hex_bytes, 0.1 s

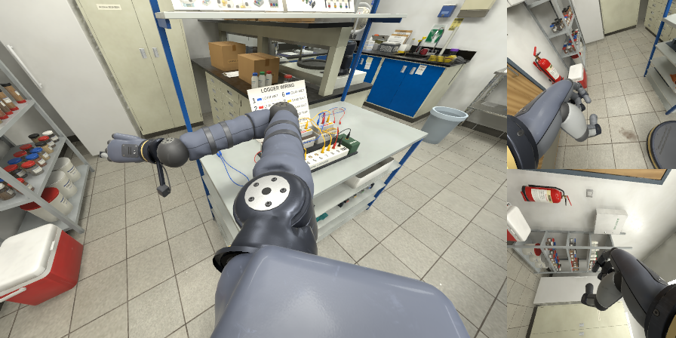R -393 316 420, -55 47 69, -83 -36 -42, 15, tips 18 26 106, 18 68 108, 6 44 74, -10 40 66, -22 39 60. L -507 326 -266, 24 94 25, 72 1 -70, 14, tips 17 -27 107, 17 -68 108, 6 -43 74, -10 -41 66, -21 -39 60. Base. Head -76 42. Camera 570, 0 67 74, 100 0 0

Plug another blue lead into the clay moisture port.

7C776D84388282C8B3D7D800800800800800800800800800800800800800800800800800800800800800DAC800800800800800800800800800800800800800800800800800800800800
